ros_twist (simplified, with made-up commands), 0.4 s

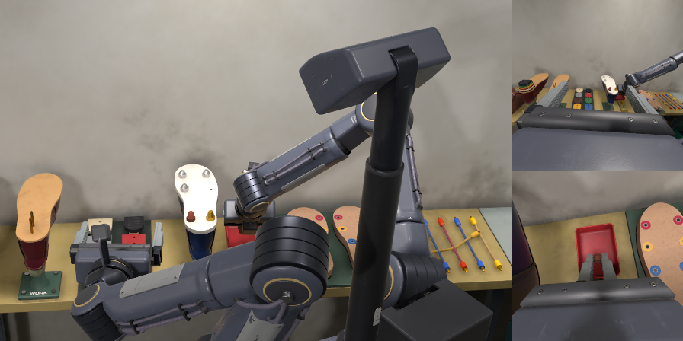R 560 -218 59, 48 -31 -82, -55 -83 0, 15. L 321 224 373, 81 -59 -7, -59 -81 2, 110. Base. Camera -707 751 1207, 67 -52 -53, -60 -80 4

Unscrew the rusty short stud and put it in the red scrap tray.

right_twist: {linear: {x: 0.002, y: 0.000, z: -0.065}, angular: {x: 0.00, y: 0.00, z: 0.00}}
right_gripper: {position: 0.000}
left_twist: {linear: {x: 0.000, y: 0.000, z: 0.000}, angular: {x: 0.00, y: 0.00, z: 0.00}}
left_gripper: {position: 0.110}
cmd_vel: {linear: {x: 0.000, y: 0.000}, angular: {z: 0.000}}
